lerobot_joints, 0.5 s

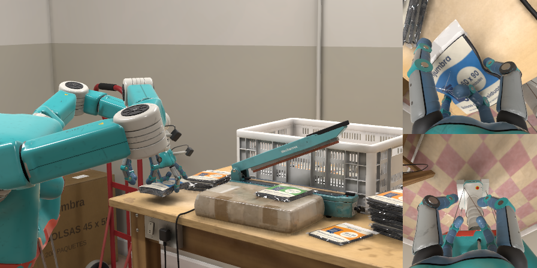R joints 107 22 -63 97 103 -99 -124, 351 39 188, 0 0 -100, -73 -69 0, 50, tips 0 -36 122, 27 0 121, 0 27 121, -27 0 121. L joints 48 102 -54 110 -91 70 -20, 409 525 44, 12 12 -99, 70 -71 1, 91, tips 0 41 125, 83 0 118, 0 -64 126, 17 0 79. Torso joints 294. Camera 432 -1568 569, 4 98 -17, 100 -5 -2
{"right_j1.pos": 107.4, "right_j2.pos": 22.3, "right_j3.pos": -63.4, "right_j4.pos": 96.8, "right_j5.pos": 103.4, "right_j6.pos": -98.6, "right_j7.pos": -124.2, "right_grip.pos": 39, "right_thumb_x.pos": 0.0, "right_thumb_y.pos": -36.2, "right_thumb_z.pos": 122.4, "right_index_x.pos": 26.8, "right_index_y.pos": 0.0, "right_index_z.pos": 121.0, "right_middle_x.pos": 0.0, "right_middle_y.pos": 26.8, "right_middle_z.pos": 121.0, "right_ring_x.pos": -26.8, "right_ring_y.pos": 0.0, "right_ring_z.pos": 121.0, "left_j1.pos": 48.3, "left_j2.pos": 102.0, "left_j3.pos": -53.6, "left_j4.pos": 110.1, "left_j5.pos": -91.0, "left_j6.pos": 70.1, "left_j7.pos": -19.6, "left_grip.pos": 72, "left_thumb_x.pos": 0.0, "left_thumb_y.pos": 40.6, "left_thumb_z.pos": 124.6, "left_index_x.pos": 83.0, "left_index_y.pos": 0.0, "left_index_z.pos": 117.9, "left_middle_x.pos": 0.0, "left_middle_y.pos": -63.9, "left_middle_z.pos": 125.9, "left_ring_x.pos": 17.1, "left_ring_y.pos": 0.0, "left_ring_z.pos": 79.1, "t1.pos": 293.9}

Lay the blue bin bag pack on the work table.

{"right_j1.pos": 106.1, "right_j2.pos": 21.9, "right_j3.pos": -62.0, "right_j4.pos": 96.7, "right_j5.pos": 102.5, "right_j6.pos": -99.9, "right_j7.pos": -140.3, "right_grip.pos": 49, "right_thumb_x.pos": 0.0, "right_thumb_y.pos": -37.8, "right_thumb_z.pos": 123.0, "right_index_x.pos": 38.0, "right_index_y.pos": 0.0, "right_index_z.pos": 123.4, "right_middle_x.pos": 0.0, "right_middle_y.pos": 38.0, "right_middle_z.pos": 123.4, "right_ring_x.pos": -38.0, "right_ring_y.pos": 0.0, "right_ring_z.pos": 123.4, "left_j1.pos": 45.1, "left_j2.pos": 101.0, "left_j3.pos": -55.4, "left_j4.pos": 110.0, "left_j5.pos": -93.8, "left_j6.pos": 65.7, "left_j7.pos": -18.8, "left_grip.pos": 60, "left_thumb_x.pos": 0.0, "left_thumb_y.pos": 28.3, "left_thumb_z.pos": 122.6, "left_index_x.pos": 82.8, "left_index_y.pos": 0.0, "left_index_z.pos": 118.1, "left_middle_x.pos": 0.0, "left_middle_y.pos": -45.1, "left_middle_z.pos": 128.5, "left_ring_x.pos": 17.1, "left_ring_y.pos": 0.0, "left_ring_z.pos": 79.8, "t1.pos": 293.7}
